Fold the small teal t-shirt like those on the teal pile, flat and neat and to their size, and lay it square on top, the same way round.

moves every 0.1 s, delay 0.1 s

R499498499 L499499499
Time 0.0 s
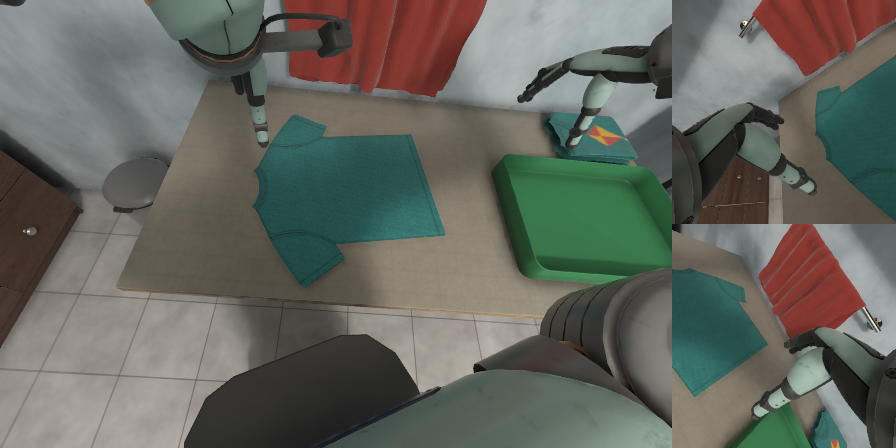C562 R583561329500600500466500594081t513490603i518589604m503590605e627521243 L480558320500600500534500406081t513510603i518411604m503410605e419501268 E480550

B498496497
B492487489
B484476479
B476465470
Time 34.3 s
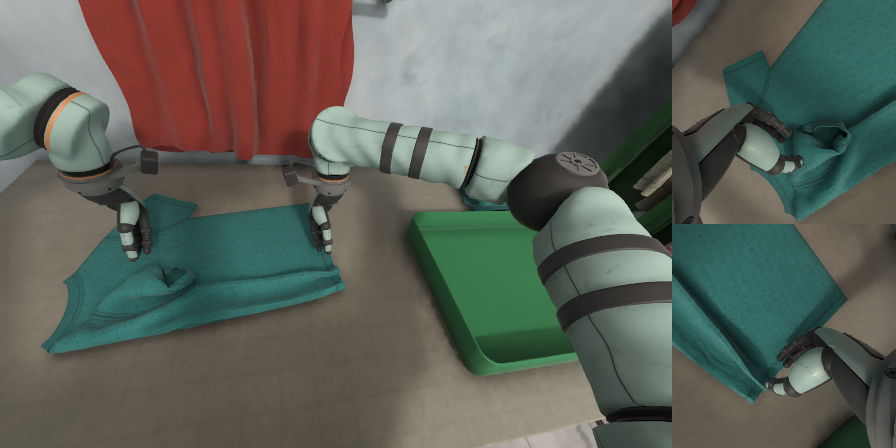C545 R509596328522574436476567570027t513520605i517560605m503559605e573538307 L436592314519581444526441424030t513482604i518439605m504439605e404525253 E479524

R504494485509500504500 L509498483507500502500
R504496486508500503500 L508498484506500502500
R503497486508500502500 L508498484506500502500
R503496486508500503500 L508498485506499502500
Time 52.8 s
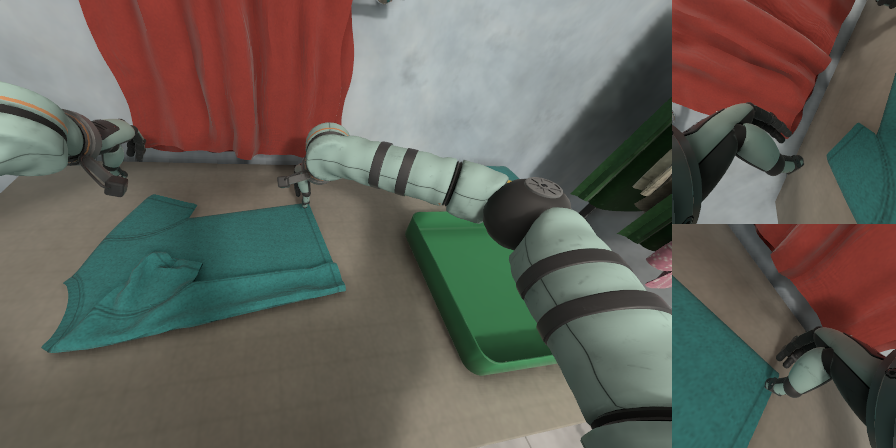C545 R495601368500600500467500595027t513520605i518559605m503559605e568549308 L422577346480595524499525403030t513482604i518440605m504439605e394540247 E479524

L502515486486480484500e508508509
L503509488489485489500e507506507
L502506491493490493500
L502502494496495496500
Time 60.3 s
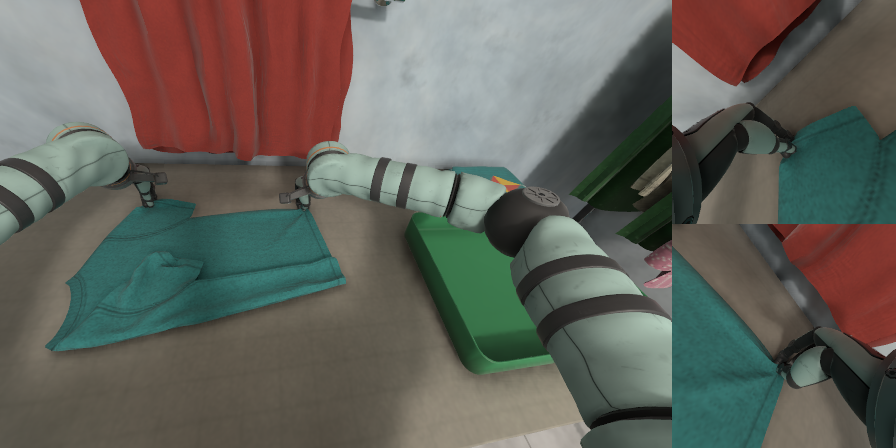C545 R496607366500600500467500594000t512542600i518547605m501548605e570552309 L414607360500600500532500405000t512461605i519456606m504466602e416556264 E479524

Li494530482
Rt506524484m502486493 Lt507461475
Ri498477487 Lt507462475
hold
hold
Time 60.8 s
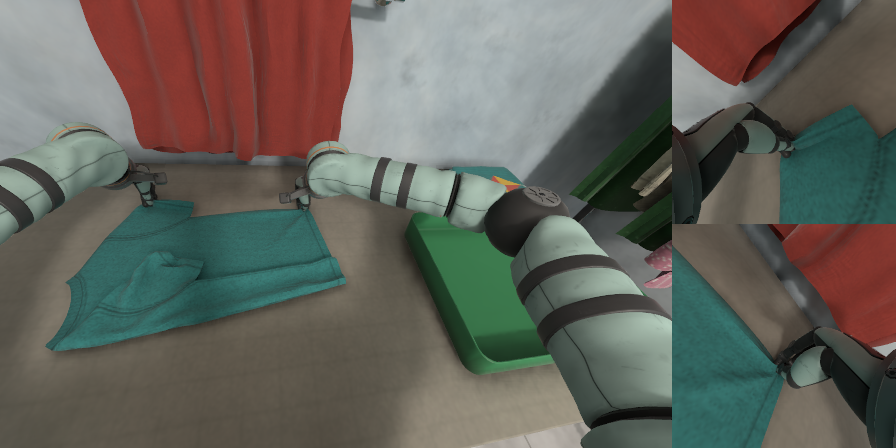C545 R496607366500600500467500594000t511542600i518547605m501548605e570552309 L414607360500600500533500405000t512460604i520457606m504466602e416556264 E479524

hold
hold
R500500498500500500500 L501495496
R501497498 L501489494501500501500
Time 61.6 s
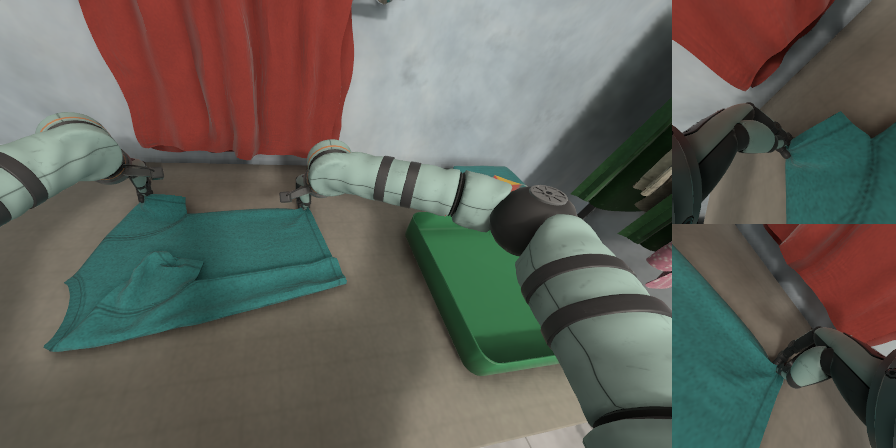C545 R497605364499600502468498595000t512542600i518547605m501547605e572550308 L415600357499600503532503405000t511451601i518464603m504467601e408552259 E479524

R502492496503500501500 L504480487503500501500i496521486
R502493495504500501500 L505481485503500501500
R502492494505500501500 L506481483504500501500
R503493493505500502500 L506481482504500501500
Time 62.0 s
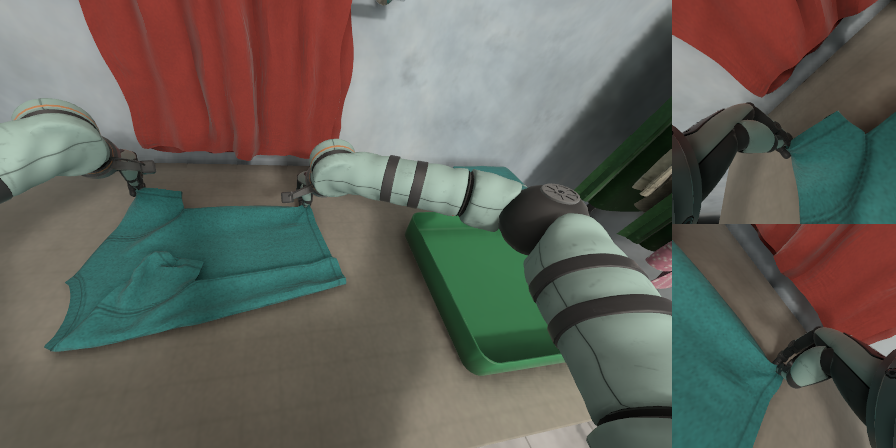C545 R497601363497600508468492594000t512542600i518547605m501547605e575549307 L417592352497600507532508406000t510450601i518464603m504467601e400549254 E479524

R503494493505500502500t506525484 L506484481504500501500
R503494493505500502500 L507486481505500502500
R502495493504500502500 L507488481505500502500e489494489
R503496493504500501500i498476487m504486493 L506489481504500501500
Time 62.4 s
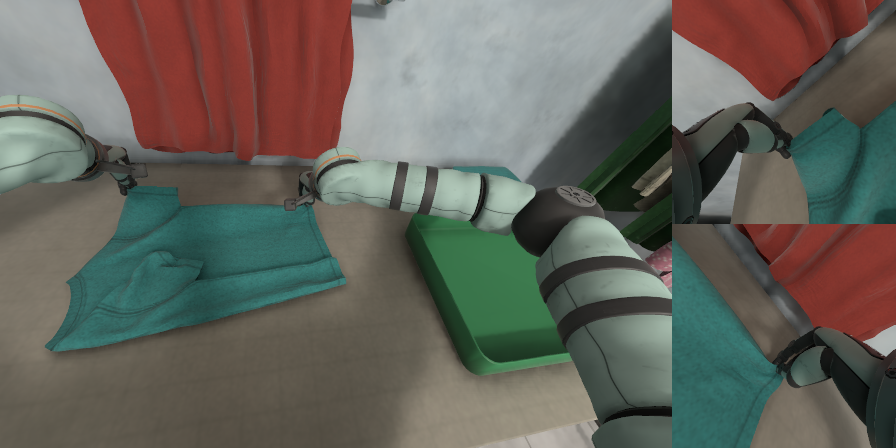C545 R498599361494599515468484593000t511543600i518547605m501547605e579549306 L419585344494599515532516407000t510450601i518464603m504467601e394546248 E479524

R503496493504500501500t506525483 L506490481504500501500
R502497493504500501500 L507492482504500501500
R502497493504500501500 L506493483504500501500
R503497494504500501500 L505494484503500501500
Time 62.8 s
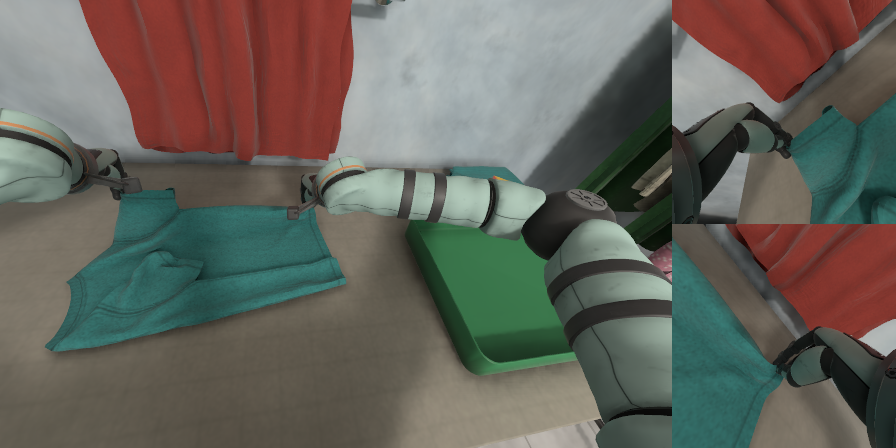C545 R499598359493598521468478592000t511542601i518547605m500547605e581550306 L422582337493597521532523408000t511450601i518464603m504467601e390545244 E479524

R503498494503500501500i498475486 L505496486503500501500
R502499495502500501500 L505497488502500501500
R501499497 L503498493501500501500
Rm504485492
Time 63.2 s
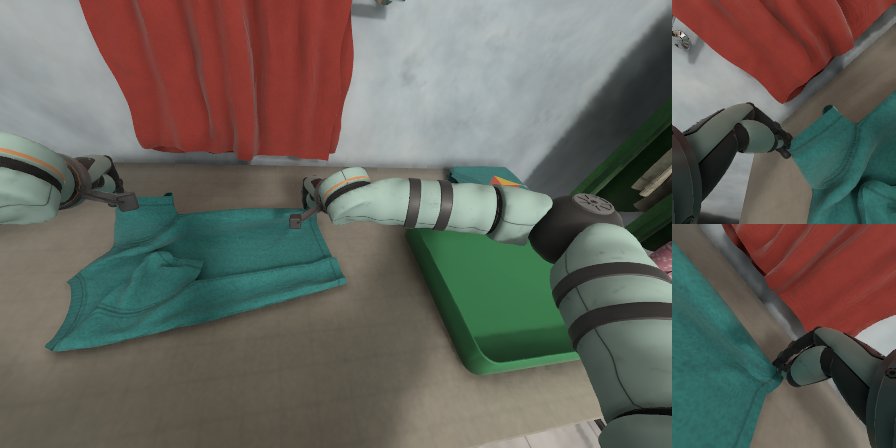C545 R500598357491596525469473591000t511543600i518546605m500547605e583550305 L424580331491596526532528409000t511450601i518464603m504467601e387544240 E479524

hold
Lt508473481
Rt506526483
hold
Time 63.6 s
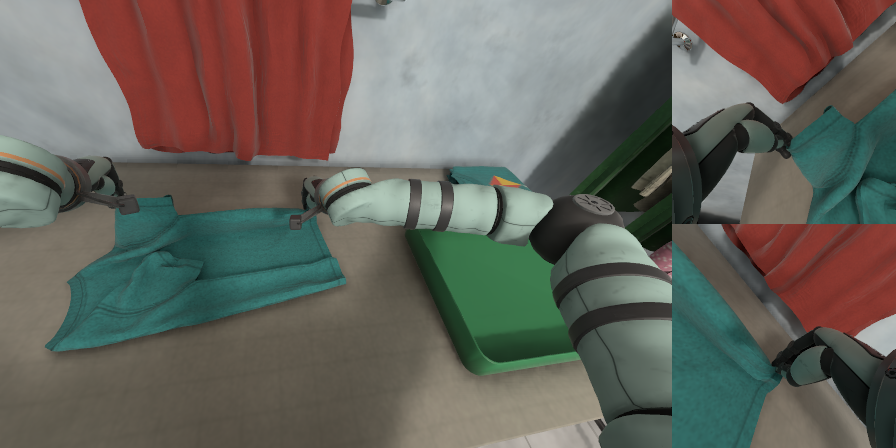C545 R500598357491596525469473591000t513543601i519546605m505548606e583550305 L424580331491596526531528409000t511450601i518464603m504467601e387544240 E479524

hold
hold
Rt505526482
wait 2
R500498498501500500500 L500498498
R501498498502500501500 L501496495501500500500
R501499497502500501500 L503494492503500501500
R502498496503500501500 L504493490504500501500
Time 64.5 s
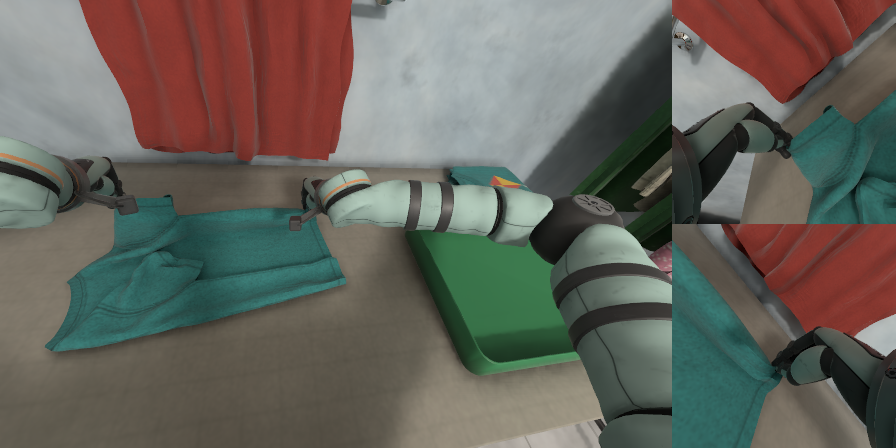C545 R500598356490596527469471591000t513543601i519546605m505548606e584551305 L424580330491596527531529410000t511450601i518464603m504467601e387544239 E479524

R502498495504500501500 L504493488504501502500
R502499495504500501500 L504493487504501502500
R502499495504500501500 L505495486504500501500
R502498494504500502500 L505497484504500501500
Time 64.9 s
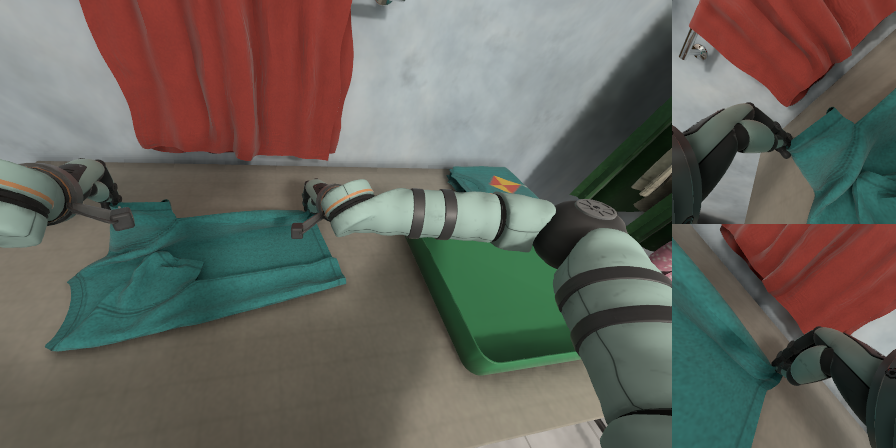C545 R501598355489594532470466589000t513543601i519546605m505548606e586552304 L426577326489594534530535411000t511450601i518464603m504467601e385544236 E479524

R502499494505500502500 L506499483505500502500
R502500494505500501500e501503499 L507502482505500502500e497502495
R503500494505501501500 L507505481504500501500
R502500493505500502500 L507507481504500501500
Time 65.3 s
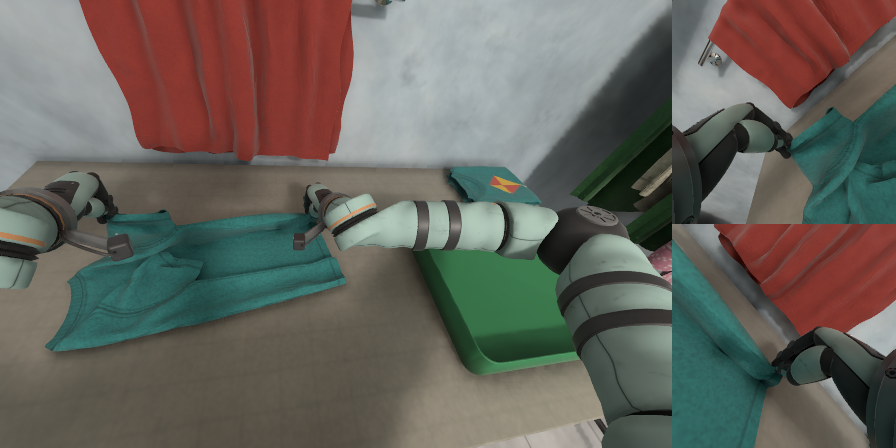C545 R501598353487591539471459586000t513543601i519546605m505548606e587554303 L428578319486590540529543414000t511450601i518464603m504467601e383545233 E479524

R502501493505500502500 L506509481504500502500
R502501494505500502500 L505510483503500502500
R502502494504500502500 L505510484503500501500
R502502494504500501500 L505511486503500501500
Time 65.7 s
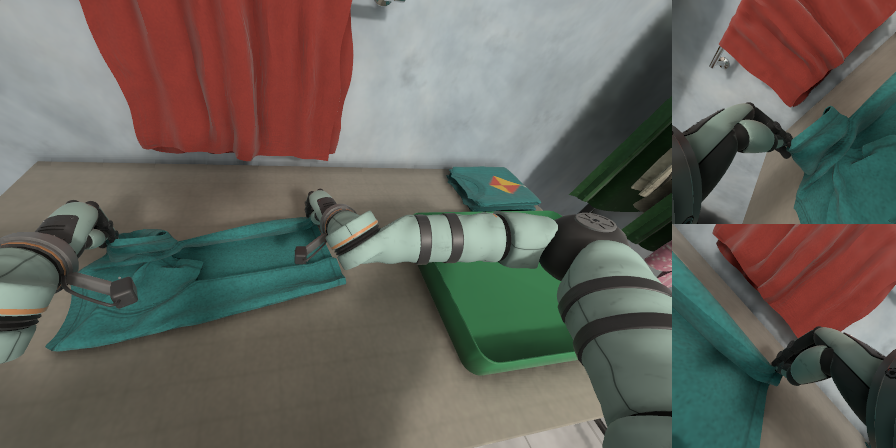C545 R502599351484588545472452583000t513543601i519546605m505548606e589557303 L431583311485588545528548417000t511450601i518464603m504467601e381549230 E479524

R502501495504500501500 L505511488503500501500
R502502495503500501500 L504510489503500501500
R502502496503500501500 L503510490503500501500
R501502496503500501500 L503509492503500501500e501508500
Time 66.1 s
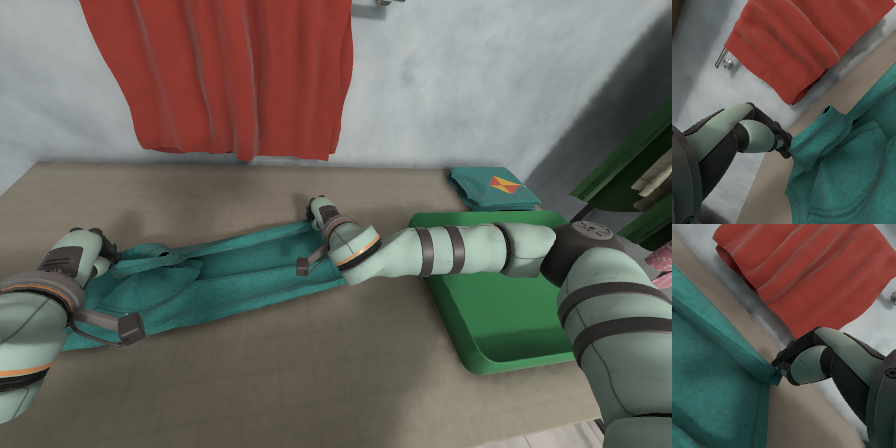C545 R503600349483585550473447581000t513543601i519546605m505548606e590559302 L432588306483585550527552419000t511450601i518464603m504467601e381554229 E479524

R501501497 L503507493502500501500e501506501
R501500498501500500500 Le501504501
L500500498
R500498499
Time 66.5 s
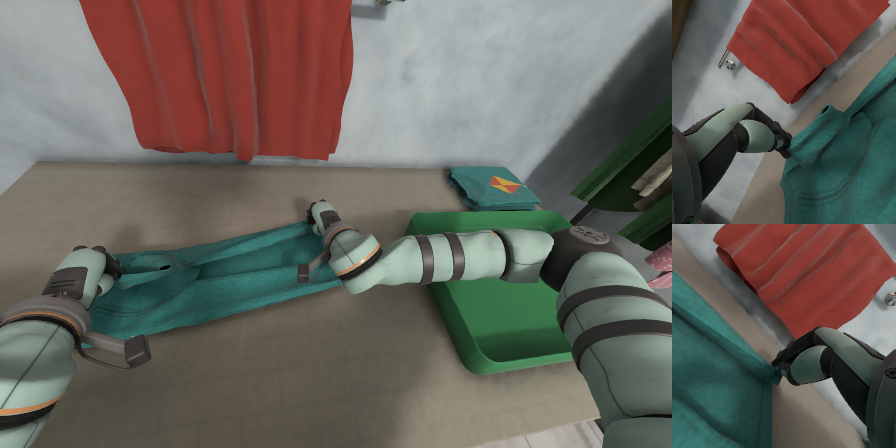C545 R503601348482584552473445579000t513543601i519546605m505548606e590560301 L433591304483584552527554420000t511450600i518464603m504467601e381556229 E479524

hold
hold
hold
hold
hold
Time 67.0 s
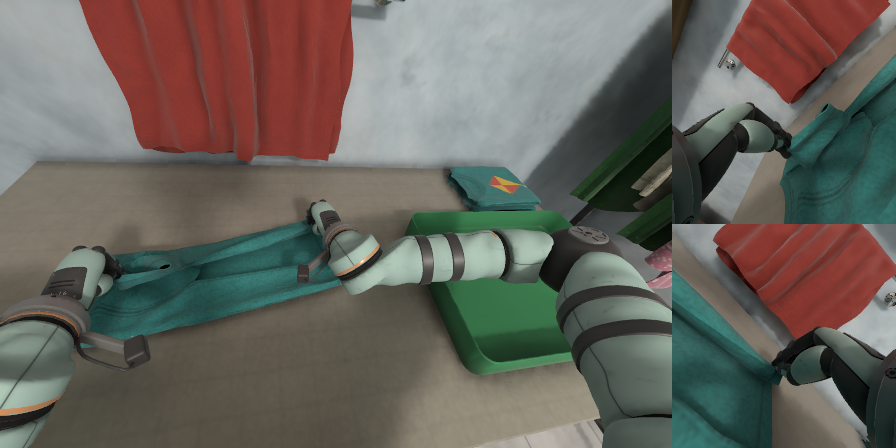C545 R503601348482584552473445579000t513543601i519546605m505548606e590560301 L433591304483584551527554420000t511450600i518464603m504467601e381556229 E479524

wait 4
L501498499501500500500
R500498499501500500500 L500498501502500501500
L499498502503500501500
R500499499502500501500 L499497503504500501500
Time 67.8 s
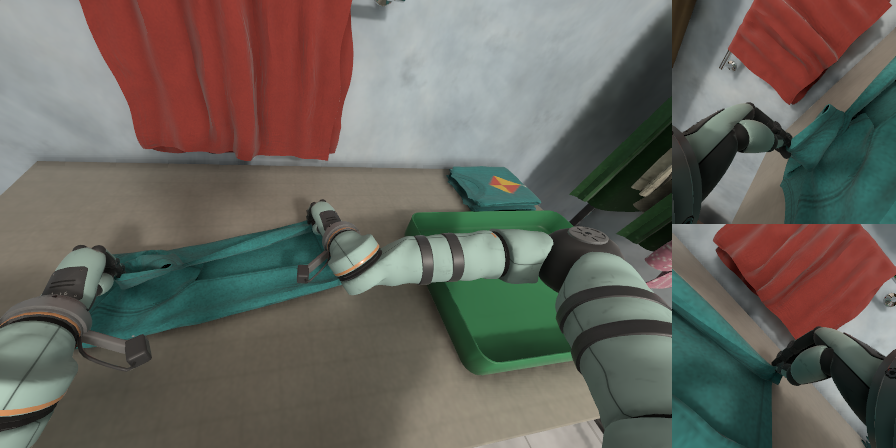C545 R503601348482583552473445579000t513543601i519546605m505548606e590560301 L433591305482582554526557422000t511450600i518465603m504467601e381556229 E479524

L499497504505500502500
R501498499502500501500 L499497504506499502500
R501497499502500501500 L498497504507499502500
R500497500503500501500 L498497504508500503500
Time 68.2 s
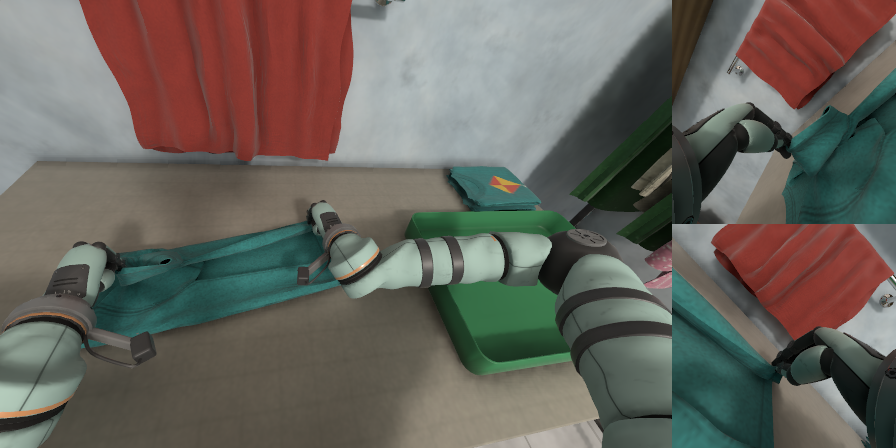C545 R503601348481582555474442578000t513543601i519546605m505548606e590561301 L432590307480578559526563426000t511450600i518465603m504467601e381558229 E479524

L498497504508500503500
R500498499502500500500 L498497504508500503500
R500498499503500501500 L499497503508500503500e501503502
L499497502507500502500
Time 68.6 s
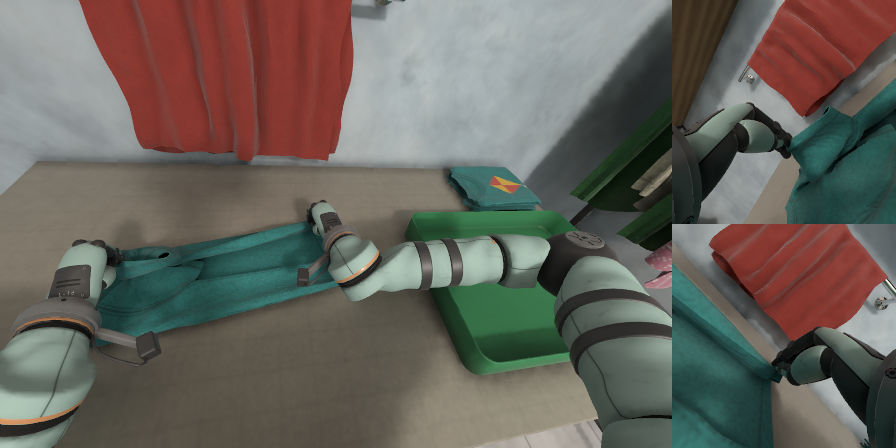C545 R503600349480579558475439575000t513543601i519546605m505548606e591563301 L431589310476568569522573436000t511450600i518465603m504467601e382561229 E479524

R501499499502500501500 L499498502507500502500
L499498502506500502500
R500498499501500500500 L499498501505500502500
hold
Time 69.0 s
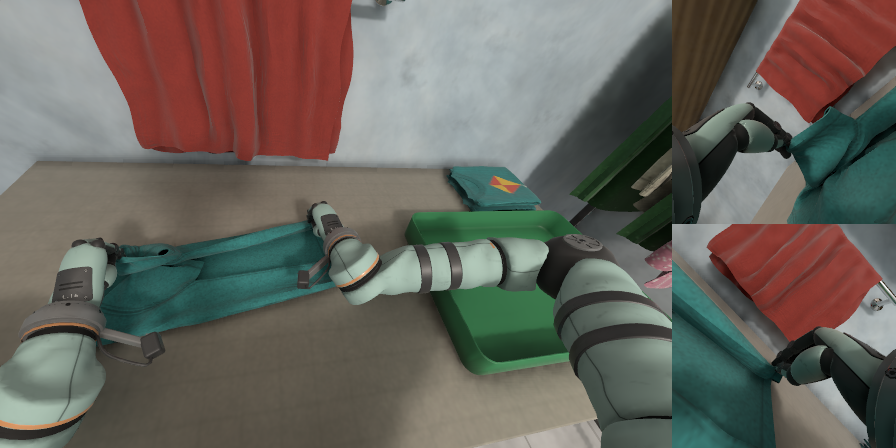C545 R503600349480578559475437574000t513543601i519546605m505548606e591563301 L430588311474561575520579442000t511450600i518465603m504467601e382563229 E479524

hold
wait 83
Rt504520488i497481490m499488493
Rt501495500i498500498m499504498
R501499498501499500500t500468504i500520501m499520499
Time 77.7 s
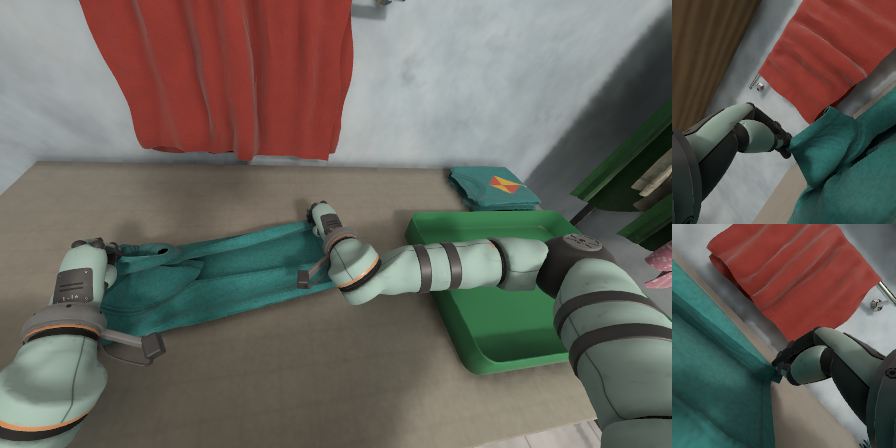C545 R503600349480578560475437574000t512543601i519546605m502549606e591563301 L430588311474560575520580443000t511449600i517465603m504467601e383563229 E479524

R501499497t501461504i499525501m501524499
R501498496t502460502i499529500m501522500
R501498496t500480500i499516499e499497501
R501498496t500493499i500506499m500505500
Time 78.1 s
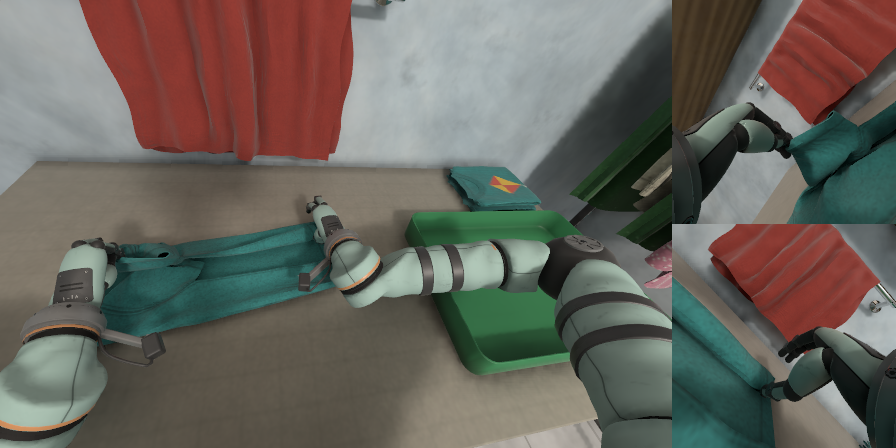C545 R503600348479577560475437573059t513503605i518575606m504574605e591563301 L430588311474560575520580443000t511449600i517465602m504467601e382563229 E479524

R502498495499500500500
R503497493t500501500i500499500
R503496492499500499500t500501500
R503495491499500499500
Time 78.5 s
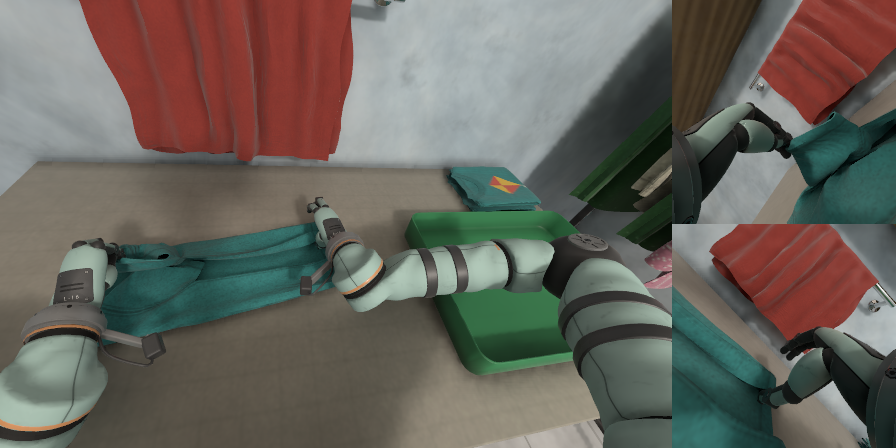C545 R504600346479578559475437574059t513503604i518575605m503575606e592562300 L430588311474560575520580443000t511449600i517465602m504467601e383563229 E479524

R503494490498500500500
R502494491498500500500
R500494493498500499500
R499492494497498498500
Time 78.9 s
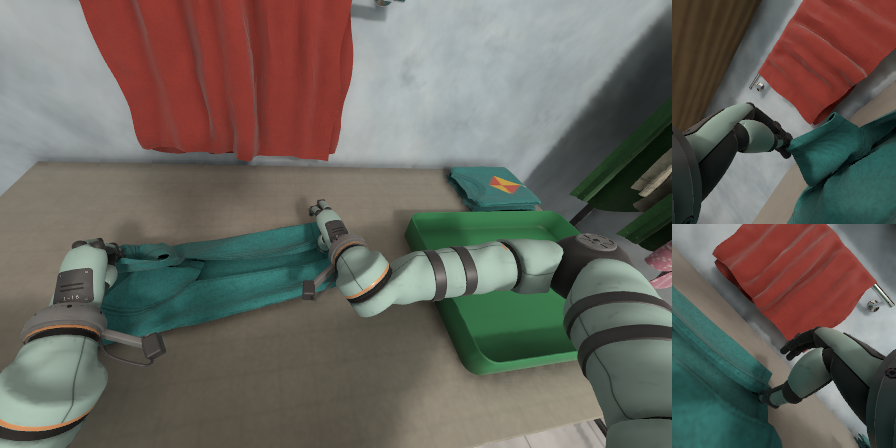C545 R505598342480580557474440575059t513504604i518575605m503575606e593562300 L430588311474560575520580443000t511449600i517465602m504467601e382563229 E479524

R498491495496496498500
R498490494495494498500
R497488493494492498500
R496488494494490497500
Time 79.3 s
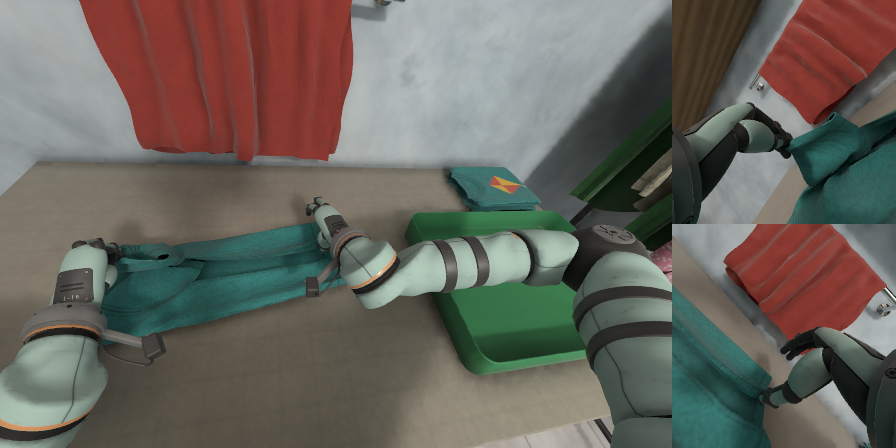C545 R504595340479584550467446577059t513504604i518575605m503575606e594557300 L430588311474560575520580443000t511449600i517465602m504467601e383563229 E479524

R494488494493488497500
R494488494493488496500e503478500
R494489494494488496500e501480500
R493491494494488496500
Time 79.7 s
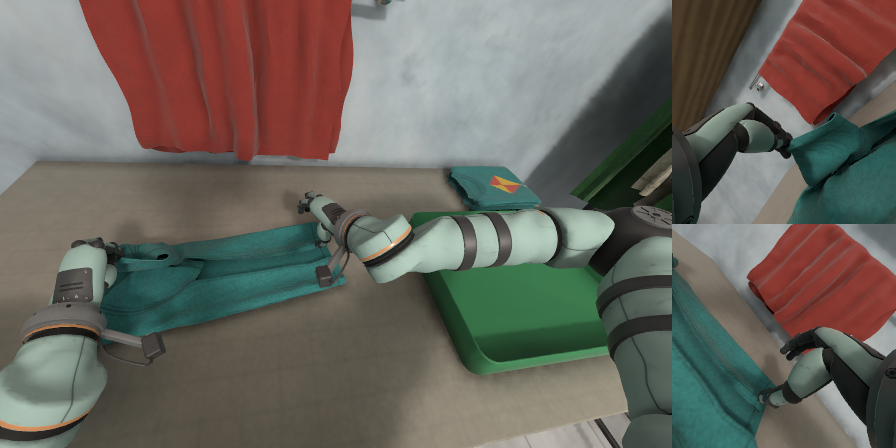C545 R501590337476590537451456575059t513504604i518575605m503575606e597548299 L430588311474561575520580443000t511449600i517465602m504467601e382563229 E479524

R492493495494488496500
R491495495495488496500
R490497496495488496500
R488497497495487496500
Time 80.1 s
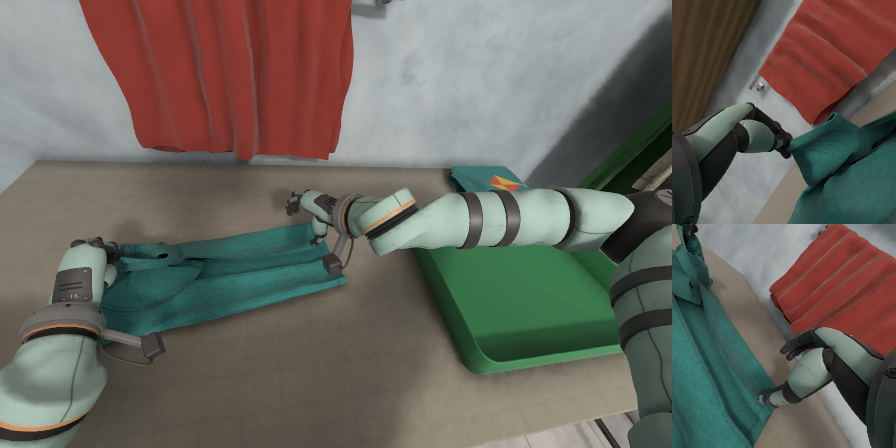C545 R497589334476594525435465568059t513504604i518575605m503575606e597542299 L430588311474560575520580443000t511449600i517465602m504467601e382563229 E479524

R487497498496487496500
R485497499496487495500
R484498499496486495500
R482498499497485495500
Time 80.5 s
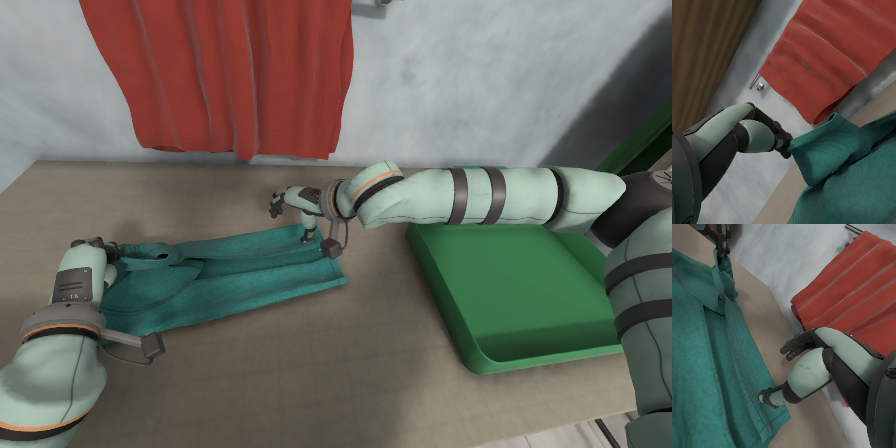C545 R490588334480597513419476553059t513504604i518575605m503575606e590537302 L430588311474560575520580443000t511449600i517465602m504467601e382563229 E479524

R482497500497486494500
R481497501498486494500e474491508
R481498500498485495500e473496508
R481498500498486495500
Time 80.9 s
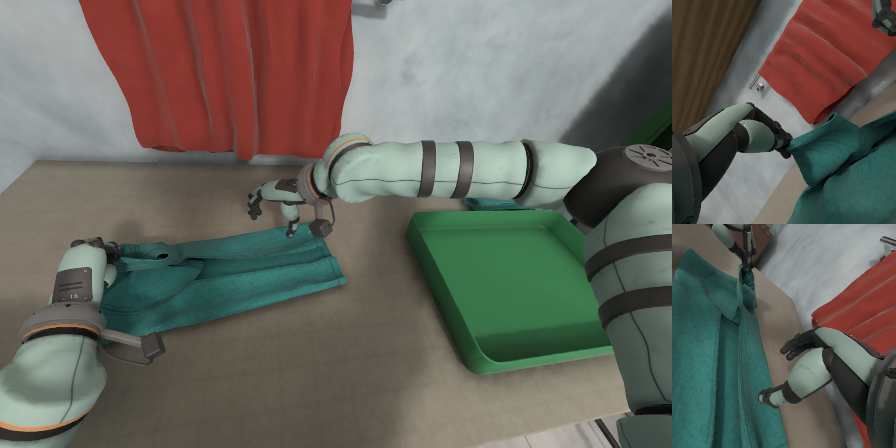C545 R483588334485599506408484537059t513504604i518575605m503575606e582533304 L430588311474560575520580443000t511449600i517465602m504467601e383563229 E479524

R481498500499486495500
R482498500500486496500
R483498499499487497500
R483498498499488497500
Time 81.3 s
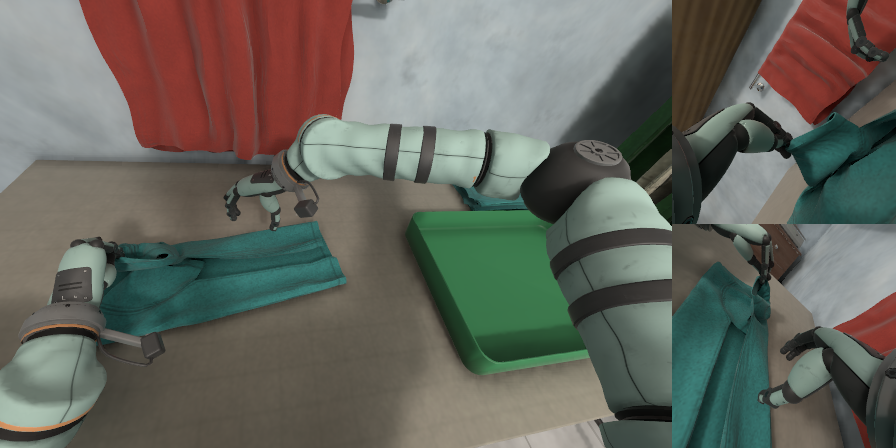C545 R474588334492600501401492514059t513504604i518575605m503575606e569536308 L430588311474561575520580443000t511449600i517465602m504467601e383563229 E479524

R484498498500488497500
R486500498501489498500
R487500498501490499500
R488501498500490498500
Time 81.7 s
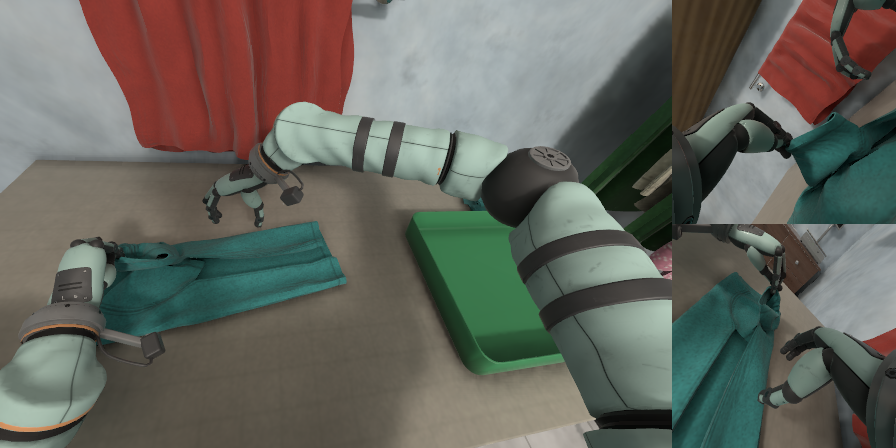C545 R468588334495600500400495499059t513504604i518575605m503575606e562539309 L431588311474560575520580443000t511449600i517465602m504467601e383563229 E479524

R488503498500490498500
R488504498501491499500
R488505498501492499500
R488506497500491499500
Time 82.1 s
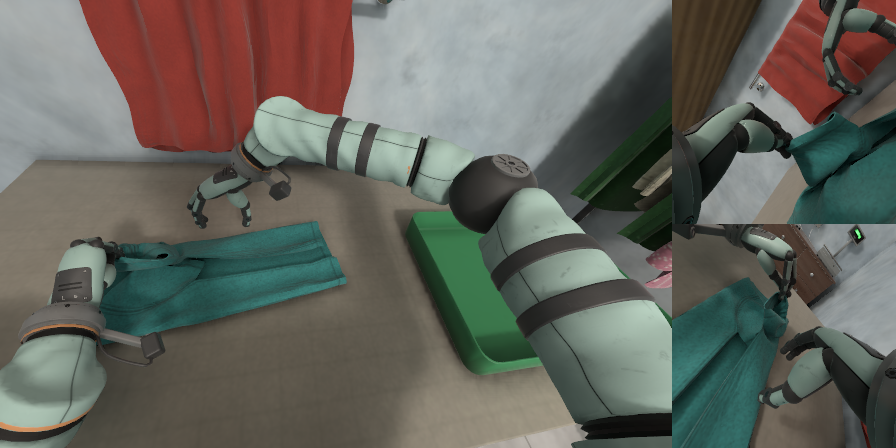C545 R463590333498600499401498484059t513504604i518575605m503575606e553543309 L431588311474560575520580443000t511449600i517465602m504467601e383563229 E479524

R489507497500491499500
R490507497501492499500
R490506497501493500500
R494503498
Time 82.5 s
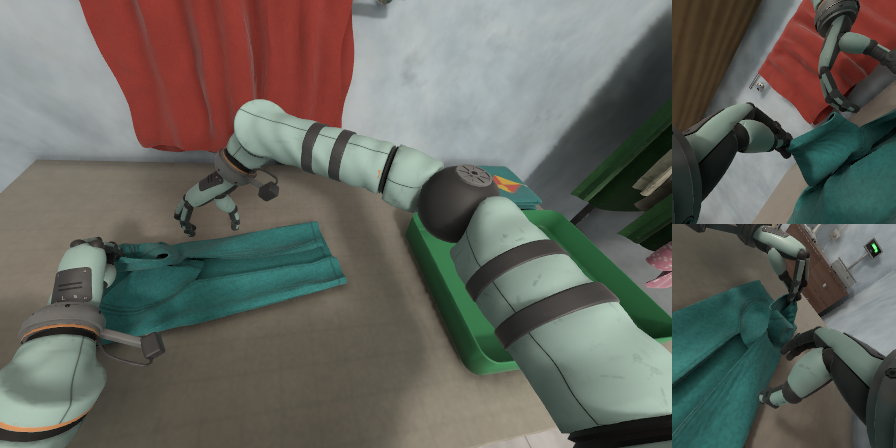C545 R457594333500600499404500471059t513504604i518575605m503575606e544546308 L431588311474561575520580443000t511449600i517465602m504467601e383563229 E479524

hold
hold
R502498499500500500500
hold
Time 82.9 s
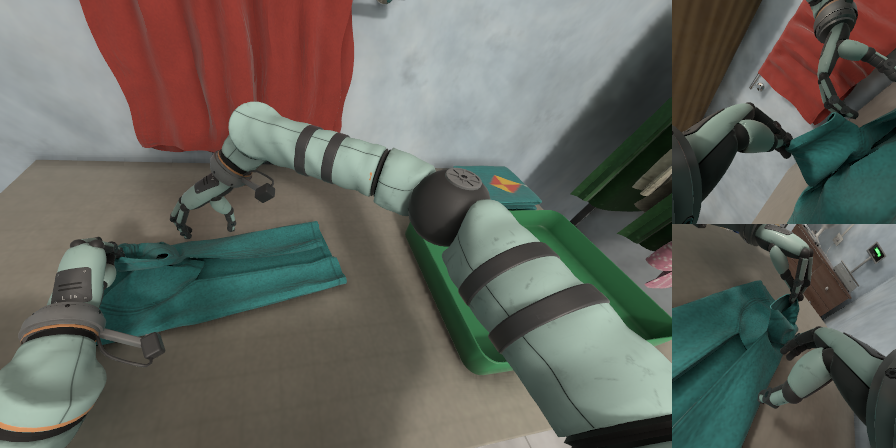C545 R456595333500600499405500469059t513504604i518575605m503575606e542548307 L431588311474560575520580443000t511449600i517465602m504467601e383563229 E479524

hold
hold
hold
R502498499
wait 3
R502501498
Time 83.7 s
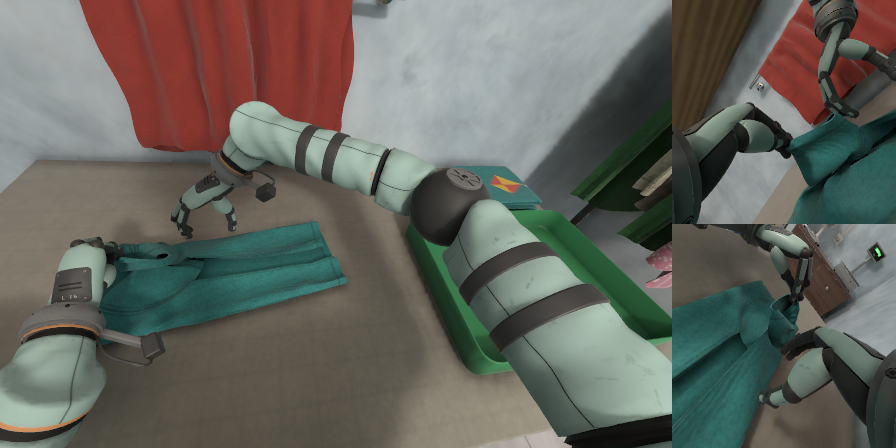C545 R456595333500600499405500469059t513504604i518575605m503575606e542548307 L431588311474560575520580443000t511449600i517465602m504467601e383563229 E479524

R502503497
R502504497
R502505497501500500500
R502506497
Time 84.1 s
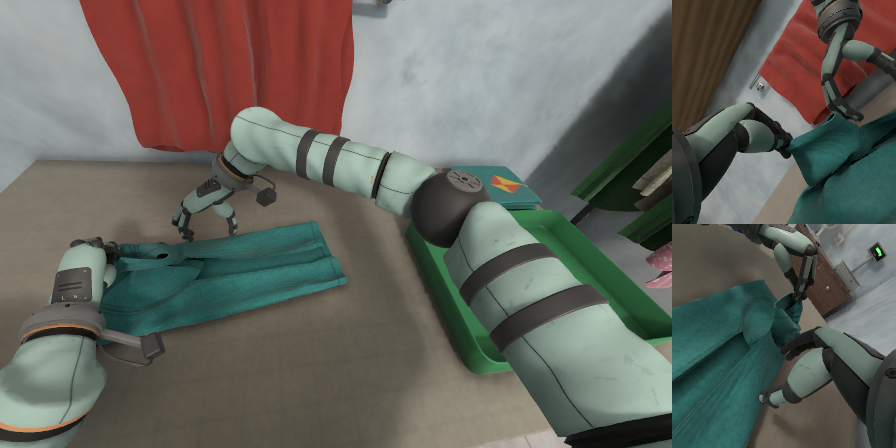C545 R457597332500600500405500469059t513504604i518575605m503575606e543549307 L431588311474560575520580443000t511449600i517465602m504467601e383563229 E479524

R502507498e497503499
R501507498
R501507498
R501508499
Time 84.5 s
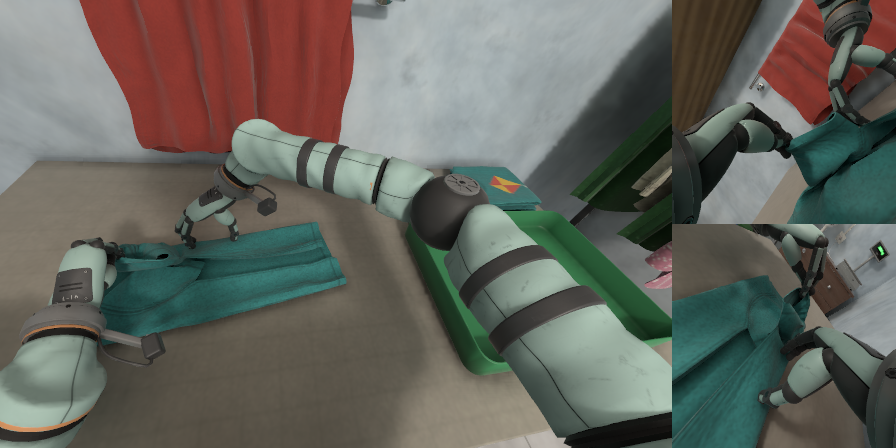C545 R457601332500600500405500469059t513504604i518575605m503575606e543550307 L430588311474560575520580443000t511449600i517465602m504467601e383563229 E479524

R501508500
R501507500
R500505500
R500502502
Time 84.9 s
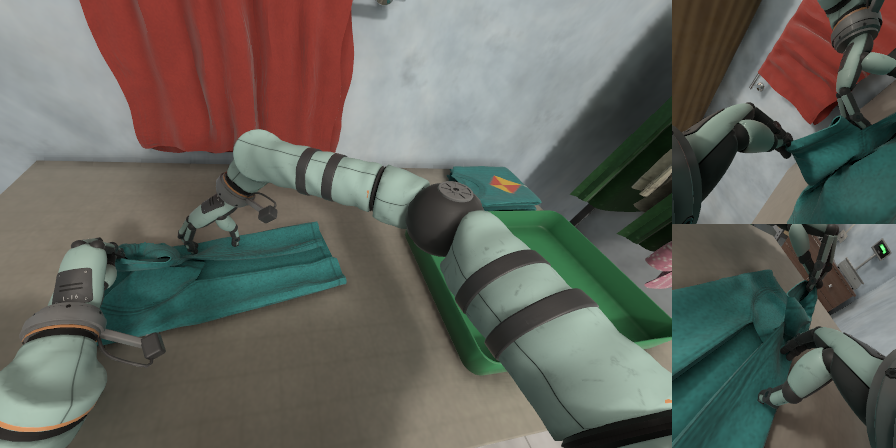C545 R457605332500600500405500469059t513504604i518575605m503575606e542553307 L430588311474560575520580443000t511449600i517465602m504467601e383563229 E479524

R500501503
hold
hold
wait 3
R501499499 L502499497499500500500
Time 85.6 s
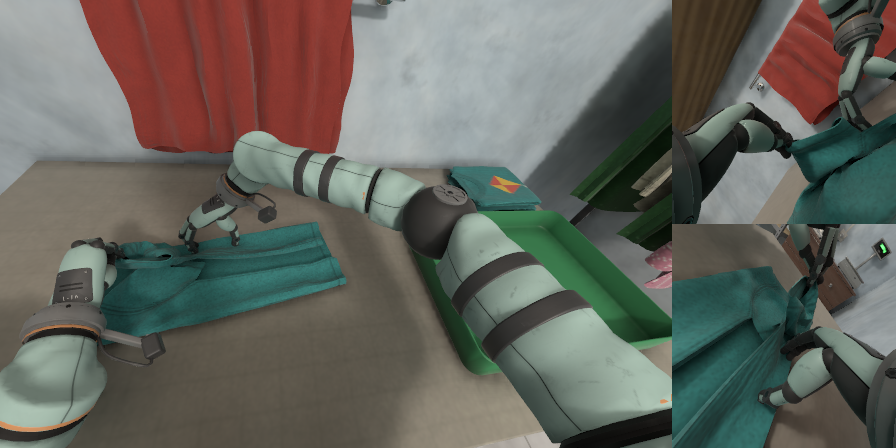C545 R456606333500600500405500469059t513504604i518575605m503575605e541553307 L430588311474560575520580443000t511449600i517465602m504467601e383563229 E479524

Rm500500499 L503500495498500499500
L504500493497501499500
L504500491496501499500
Ri500499500 L504501491495500498500
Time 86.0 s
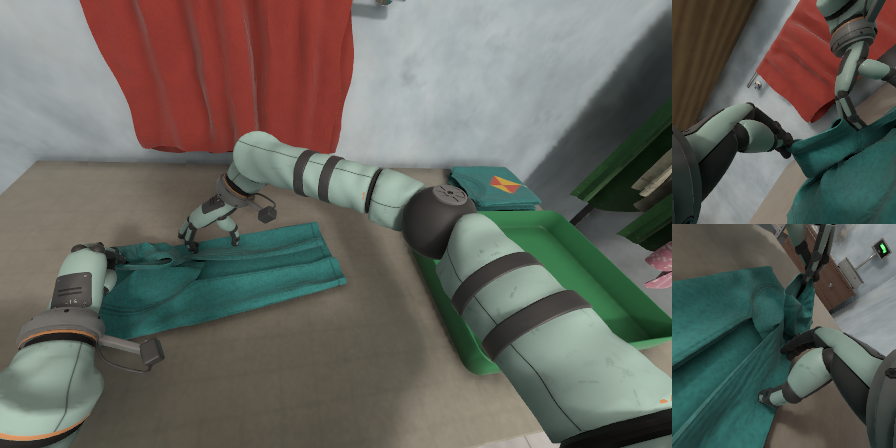C545 R456606333500600500405500469059t513504604i518575605m503575604e541553307 L432589308476564573520577439000t511449600i517465602m504467601e382563228 E479524

L504502491494500498500
Rt499500500m500500501 L505503491494500498500
L505504491494500498500e500497502
L504504492493500498500
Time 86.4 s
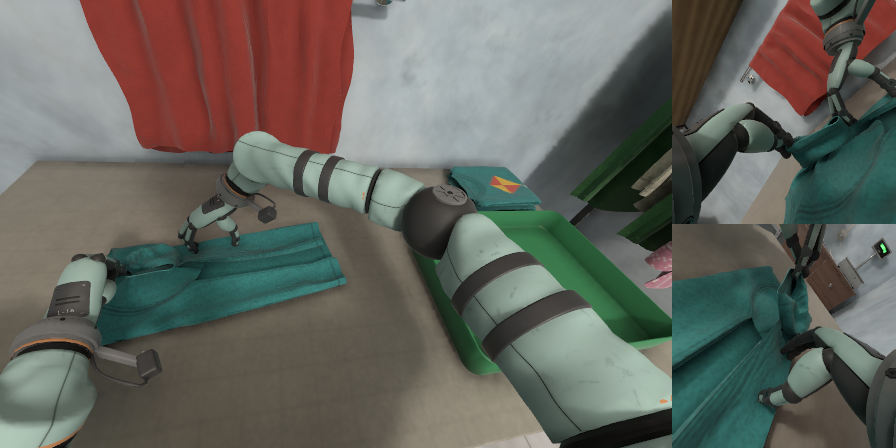C545 R456606333500600500405500469058t513504604i518574605m503575605e541553307 L434591304478571566523570432000t511449600i517465602m504467601e382563228 E479524

L503504493493500498500
L504505493493500498500
Rt500501500m501500500 L504505494493500498500
L503505495494500498500
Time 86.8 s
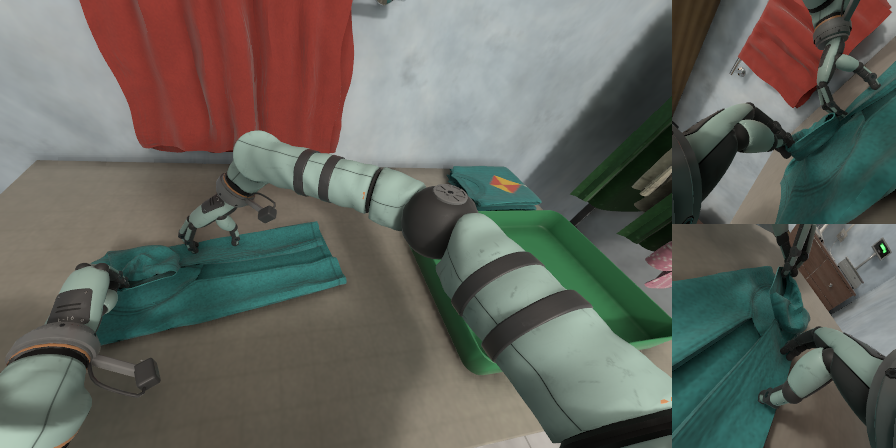C545 R456606333500600500405500469058t513504604i518574605m504575605e541553307 L435594302480579558525562425000t511449600i517465602m504467601e382562228 E479524

L503505496495500498500
L503504496495500498500
L502503497496500499500
Rm499500500
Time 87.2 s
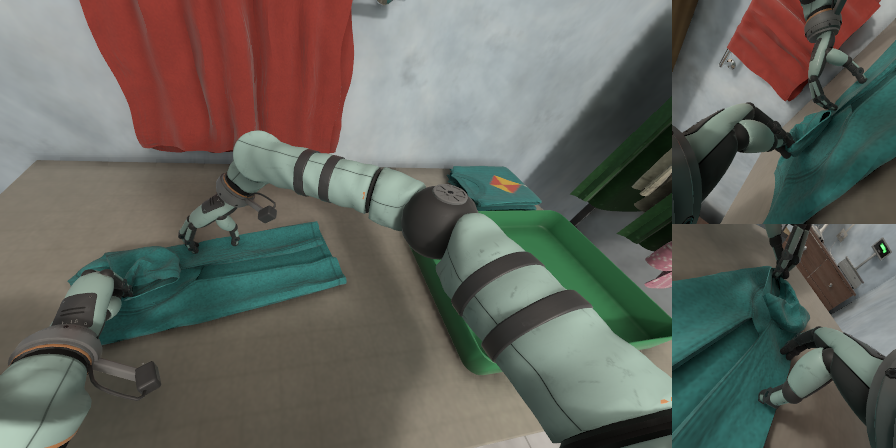C545 R456606333500600500405500469058t513504604i518574605m504574605e541553307 L436597300482583553526556421000t511449600i517465602m504467601e382562228 E479524

hold
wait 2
Rm500501500 Li496520487
L501499499t506482488i497514492m500501499
Rt500500501 L501499498499499499500t503504500i500499499m499490502
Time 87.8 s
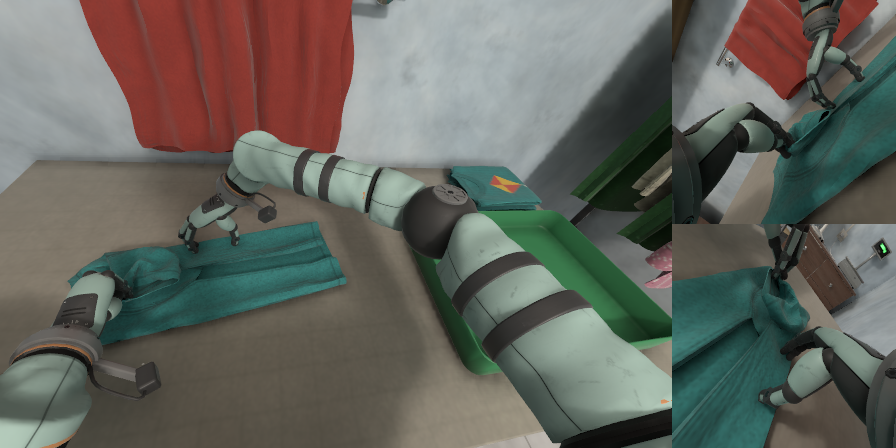C545 R456606333500600500405500469058t513504604i518574605m504575605e541553307 L436597300482583552527555421000t511449600i518463603m504467601e382562228 E479524

Lt502523504i500485502m499480505
L502499498499500500500t502529504i501482502m499482504
L502498497499500500500t502534505i501479503m499480505
Rt500502500i500496500m500498500 L501498497499500499500t502538506i501473504m499477507
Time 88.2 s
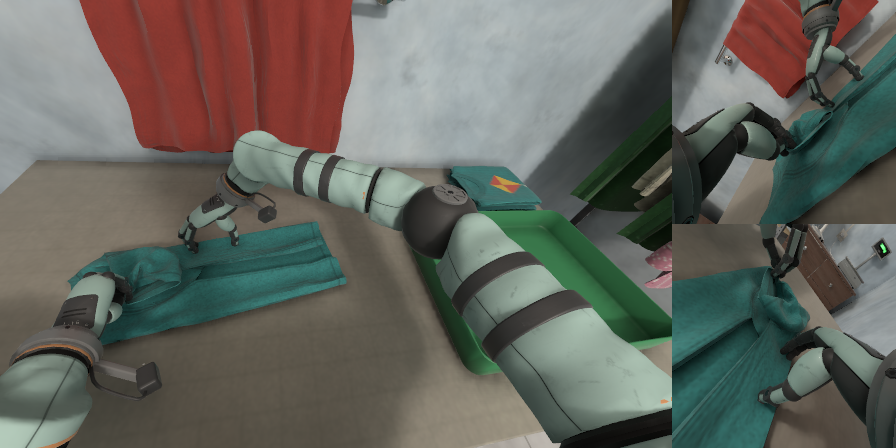C545 R456606333500600500405500469058t513504605i518574605m504575605e541553307 L436598299483584551528554420000t512452596i517464599m504464597e382563228 E479524

Rt500510500i500492500m500496500 L501498496498500499500t503543507i501468506m499473509
Rt501518498i500487499m500493499 L502496495497500499500t504546508i501463507m500470511
Rt501517498i500488499m500493499 L503495494496500499500t505548509i500461507m500466512
Rt500511498i500491499m500492499 L503494494495500499500t504551509i499457507m500461512
